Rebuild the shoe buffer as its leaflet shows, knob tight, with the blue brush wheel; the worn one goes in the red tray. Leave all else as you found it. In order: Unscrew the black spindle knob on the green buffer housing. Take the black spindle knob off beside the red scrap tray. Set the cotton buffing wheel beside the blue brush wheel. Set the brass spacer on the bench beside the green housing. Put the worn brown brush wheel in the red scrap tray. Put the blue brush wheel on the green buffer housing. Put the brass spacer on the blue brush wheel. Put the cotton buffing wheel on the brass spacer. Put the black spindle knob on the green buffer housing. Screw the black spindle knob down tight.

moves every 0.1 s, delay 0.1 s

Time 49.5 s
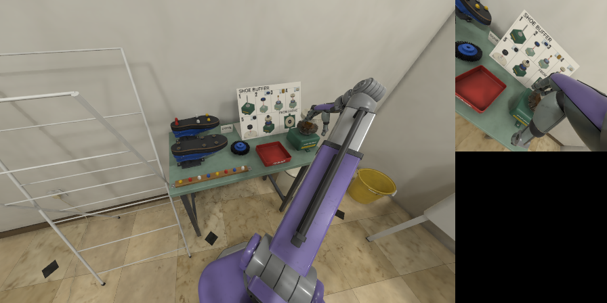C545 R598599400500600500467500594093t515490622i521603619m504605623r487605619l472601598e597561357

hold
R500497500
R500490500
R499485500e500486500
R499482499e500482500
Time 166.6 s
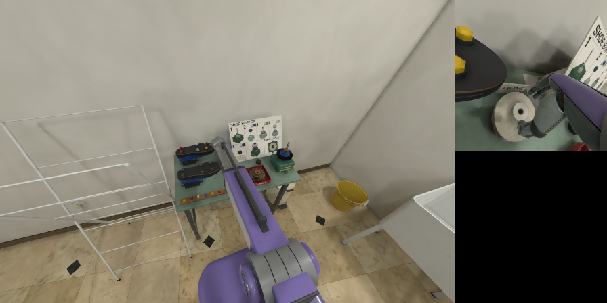C545 R495699448500600500539500592057t515511622i524583623m506584623r491532578l481532570e495645397

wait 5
R502499499
hold
hold
hold
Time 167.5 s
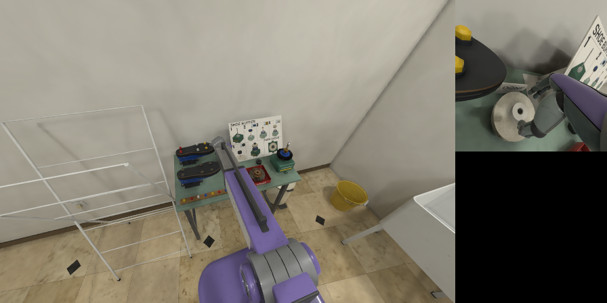C545 R495699448500600500539500592057t515511622i524583623m506584623r491532578l481532570e495645397

R500509499t500503500i500497500m500496500
R500518499t500507500i500493500m500493500
R500521499t500510500i500490500m500490500
R500517499t500510500i500489500m500489500
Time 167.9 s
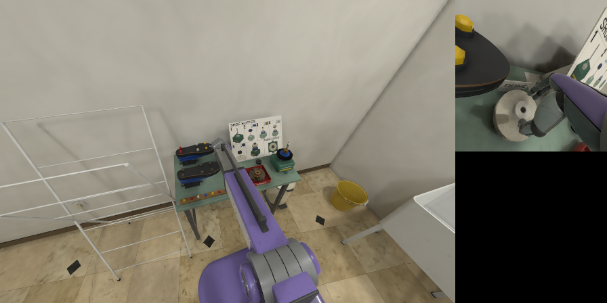C545 R495704448500600500539500592048t515516622i524579623m506579623r491532578l481532570e495647397

R501510499i500495500m500494500
R501504499t500493500i500498500
Rt501508497i499492498m500493497r500499498l501500499
Rt503524491i498484496m500485494r501499496l502499496
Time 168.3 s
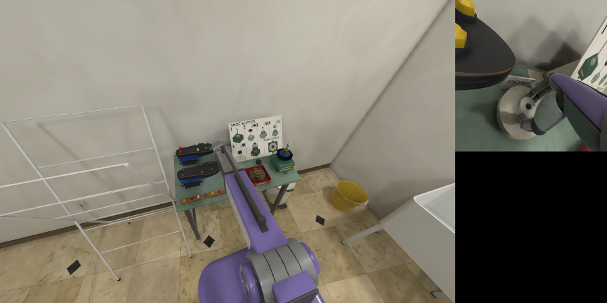C545 R495707448500600500539500592036t515520622i524572623m506571623r491532578l481532570e495652397

Rt504537485i497479494m500481491
R501498500t504534486m500483493r500499496l502499496
R501493500t503533487i498479495m499482493r500499496l502500496
R501487499t502525492i499483497m499486496r500499496l501499496
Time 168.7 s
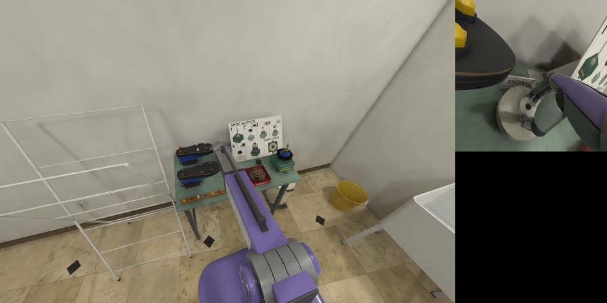C545 R495707448500600500539500592031t515522621i523569622m507567622r492530574l483531565e495652397

R501482499t502522493i499485497m499487496r500499496l501499496
R500479499t502519495i498488498m500490497r500499496l501499496
R500479500t501513497i498491498m500493498r500499496
R500483499t501511498i498493499m500495499r500499496l500500498
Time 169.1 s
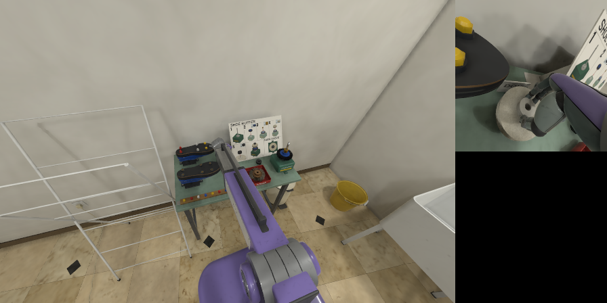C545 R495701448500600500539500592032t515521622i524568623m506567622r492529570l484530560e495647397

R501489499t501509498i499494499m500496499r500499496
Rr500500496l500501499
Rl500501499
Rt501511498r500500497
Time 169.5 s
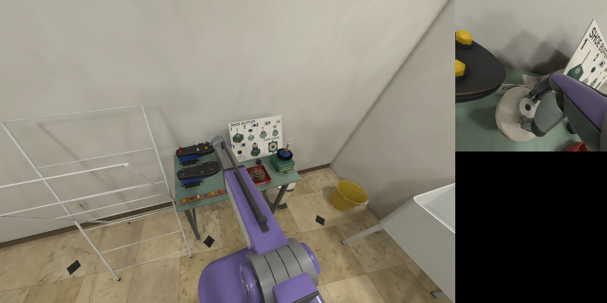C545 R495697448500600500539500592033t515520622i524568623m506567623r492528566l483530558e495643397

Rt501512497m500495498r500500497
R501493499t501513497i499493499
R501482499
R504468499t502514497i499492498m499494498
R507456499
R513447499
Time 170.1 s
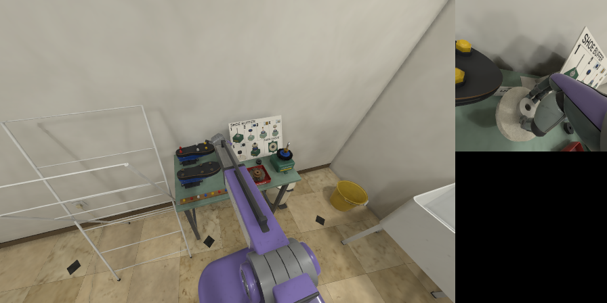C545 R495692448500600500539500592033t515520622i524568623m506567623r492528564l483531557e495638397

R519443498t502516496i499491498m500493498
R528444497500499500500t502520495i499489498m500491497
R535449496t502522494i498488498
R543455495t502524493i498486497m500489496
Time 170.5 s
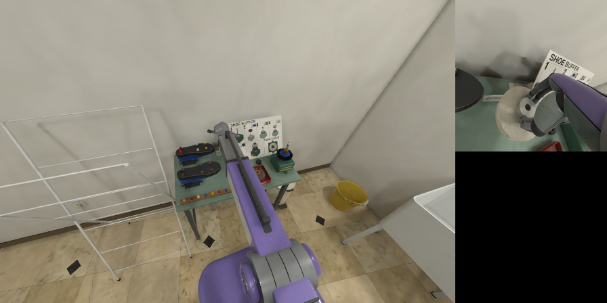C545 R502671447500600500538500592032t515520622i524568623m506567623r492528564l483531557e501621396

R549461495t502522494
R554469494t501519495i499488498m500490497
R557475494t501518496i499489498m500492498
R559481494t501516496i499490498m500493498
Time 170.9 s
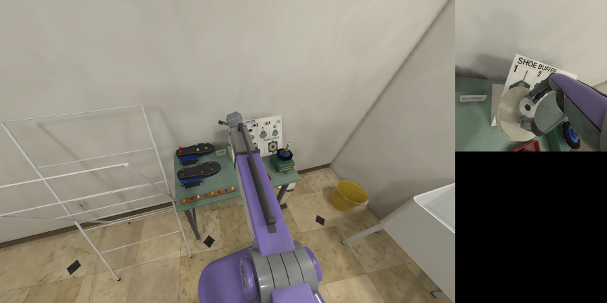C545 R517657446500600500538500593032t515520622i524568623m506566623r492528564l483531557e517608394

R561485494t501513497i498492498m500494498l501500500
R561489494t501510498i499494499m500496499
R561491493t501508499i499495499l501500501
R562491493t501508499m500497499r499501500l501500502
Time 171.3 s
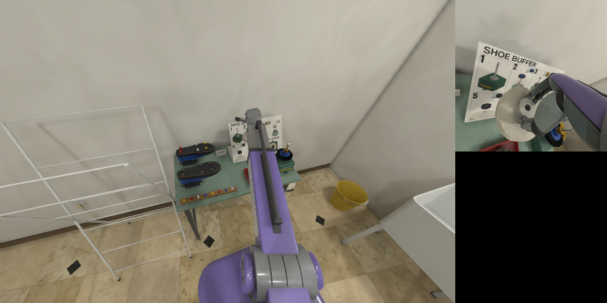C545 R540650444500600500538500593032t515520622i524568623m506566623r492528564l483531556e536603392

R562492493500499500500t501507499l501500503
R562492494r499501501
R562492494l500500503
R561492494500500499500t501510498
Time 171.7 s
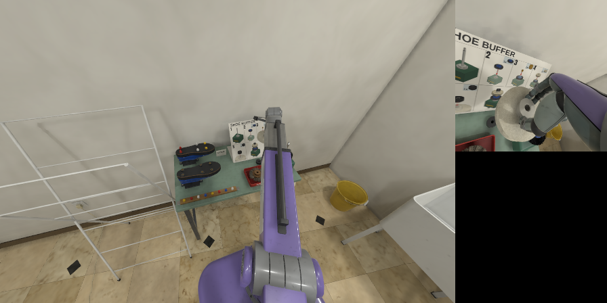C545 R567647442499600500537500593033t515519622i524568623m506566623r492529566l483531558e556601390

R560492494t501511498r500500498l501500501
R556492494m500496499l501500500
R548493494i499494499r500500497l501500499
R536497495
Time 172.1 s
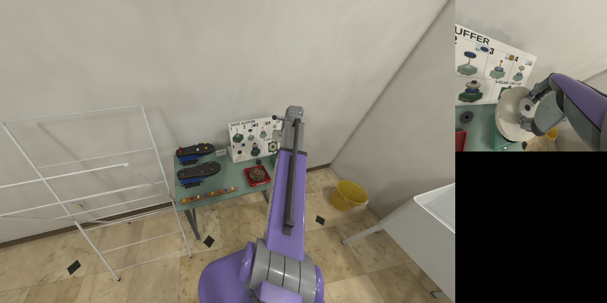C545 R587645440500600500537500593033t515519622i524568623m506567623r492529566l483531559e576598389

R526504497
R516510498t502509498
R507513499
R501514499
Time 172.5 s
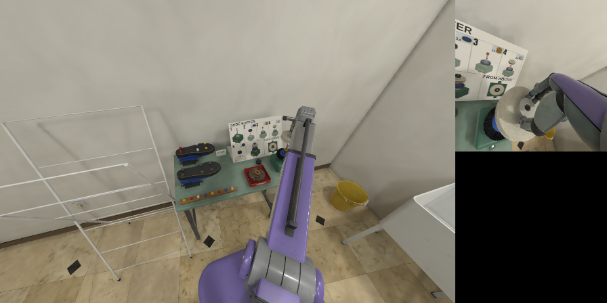C545 R601646439500600500537500593033t515519622i524568623m507567623r492529565l483531557e585599388

R499513499t501509498i499495499l501500502
R500509499t500510498i499494499l501500501
R500504499t500511498
Rt501512497l501500500
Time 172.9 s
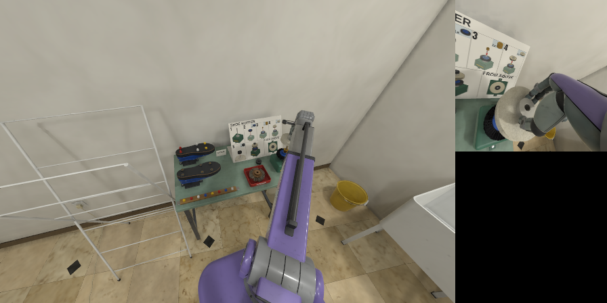C545 R602651438500600500537500593033t516519622i524568623m507566623r492529565l483531558e585604388

Rt501511498
Rr500500498
Rt501510498m499495498
hold
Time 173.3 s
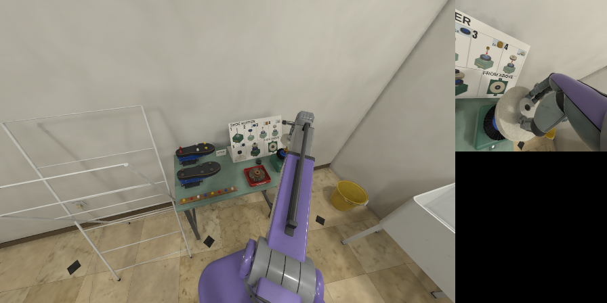C545 R602651438500600500537500593033t516520622i524568623m507567623r492529565l483530557e585604388

R499499499
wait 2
Rt501512498i499493499
hold
Rt500511498
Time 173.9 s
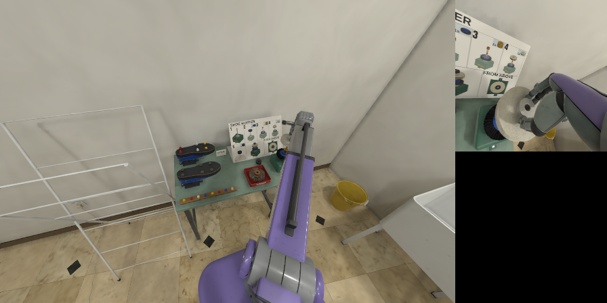C545 R602651438500600500537500593033t516520622i524568623m506566623r492529564l483530557e585604388

R499500499t500510498m500496499
R500506499t500509498i499494499m500497499
R500514499t501508499i499495499
R500521500t501507499r499500500l501501502
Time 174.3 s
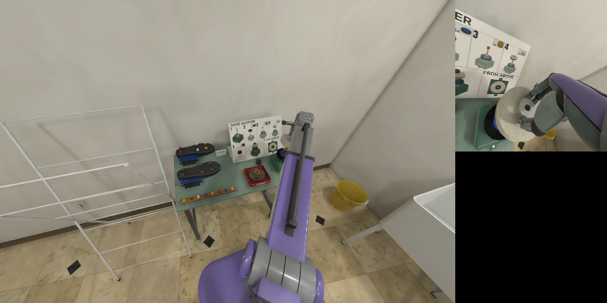C545 R602652438500600500537500593033t515519622i524568623m506566623r492529564l483530557e585605388

R500523500r499500501l501501503
R500522499t501508498
R500518499t501511498
R500514499i499494499m500496499r500500498l501500500
